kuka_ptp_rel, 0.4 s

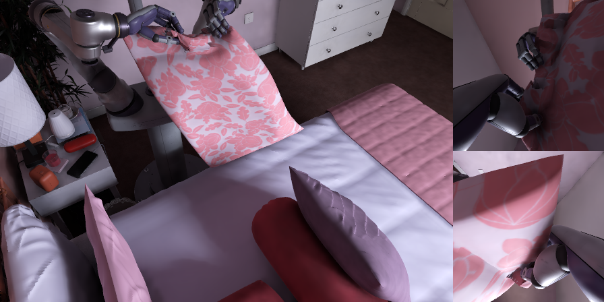R joints -20 13 89 -122 -75 33, 378 51 729, 38 77 -52, -76 58 30, 7, tips 14 39 136, 23 61 137, 5 63 138, -13 60 134. L joints -29 -28 132 -17 -13 -46, 395 194 718, 95 -7 -29, -14 75 -64, 8, tips 29 -38 136, 24 -66 138, 6 -59 136, -13 -65 132. Camera 1262 -139 1264, -60 24 -77, 37 93 -1

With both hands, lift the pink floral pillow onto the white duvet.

R: PTP_REL {A1 -9.86, A2 7.29, A3 -3.19, A4 4.23, A5 7.19, A6 1.70}
R: GRIP(0.0)
R: SET_thumb({thumb_x -0.4, thumb_y 1.3, thumb_z -1.3})
R: SET_middle({middle_x 0.0, middle_y -2.0, middle_z 0.0})
L: PTP_REL {A1 11.72, A2 -7.09, A3 2.02, A4 -3.59, A5 -0.08, A6 2.02}
L: GRIP(0.1)
